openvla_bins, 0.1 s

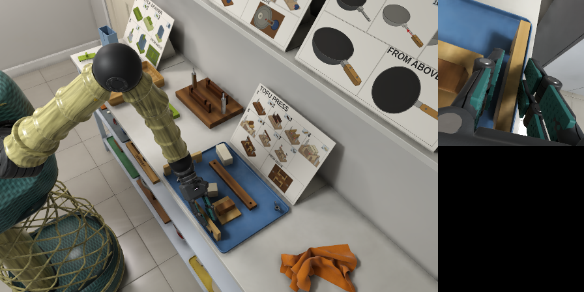R -43 259 1306, 41 90 13, -82 43 -38, 29. Base. Camera 1187, -1 -68 -73

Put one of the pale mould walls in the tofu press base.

128 128 128 128 128 128 0 128 128 128
